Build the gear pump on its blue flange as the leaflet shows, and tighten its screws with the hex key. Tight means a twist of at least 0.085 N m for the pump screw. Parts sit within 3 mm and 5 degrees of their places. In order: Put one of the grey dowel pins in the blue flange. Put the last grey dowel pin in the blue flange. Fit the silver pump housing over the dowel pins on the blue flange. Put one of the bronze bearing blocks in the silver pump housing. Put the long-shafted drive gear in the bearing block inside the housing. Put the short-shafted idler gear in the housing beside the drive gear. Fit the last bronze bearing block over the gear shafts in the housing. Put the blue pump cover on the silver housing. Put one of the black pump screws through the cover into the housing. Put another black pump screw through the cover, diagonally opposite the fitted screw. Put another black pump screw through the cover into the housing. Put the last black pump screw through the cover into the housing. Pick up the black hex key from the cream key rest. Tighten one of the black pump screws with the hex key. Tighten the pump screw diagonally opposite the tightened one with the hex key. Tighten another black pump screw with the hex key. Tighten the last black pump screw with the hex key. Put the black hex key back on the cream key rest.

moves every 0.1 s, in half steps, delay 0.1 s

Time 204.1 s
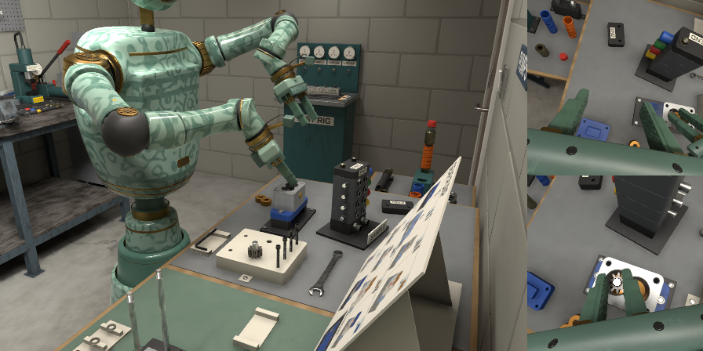C520 R520598503558581506511500401019e434551452 L534569541552582475456500410067e518506625

hold
R499496502
R499482502
R497468497500502500520
R488464473500506500500
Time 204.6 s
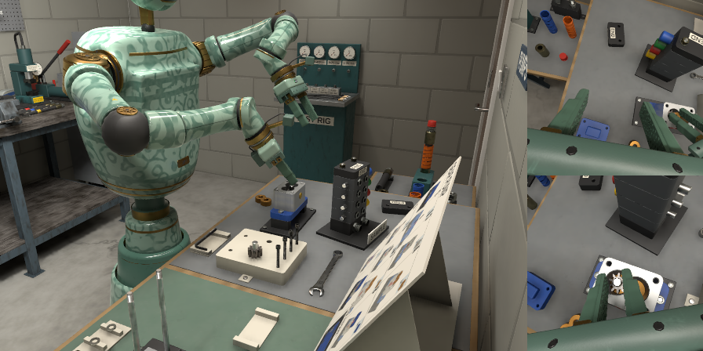C520 R520597504558581506511500401019e434551451 L534569541552582475456500410067e518506625

R480468447500512500500
R469480418500520500500
R461492396500526500500
R458502388500532500500
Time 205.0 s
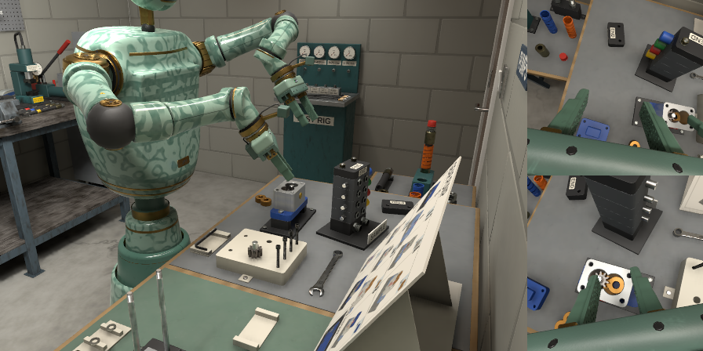C520 R514590489559581499499500400039e423546444 L534569541552582475456500410067e518506625

R458508388500534500500
R456514386499536502500e434488477
R455518390499534502500
R458522395500530500500
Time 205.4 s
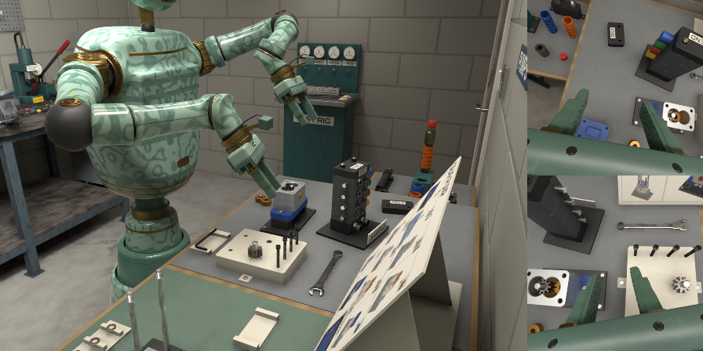C520 R506592468557581486477500403039e412544440 L534569541552582475456500410067e518506625

R461528402500526500500
R472530427500518500500
R481530456499512502500
R490518480
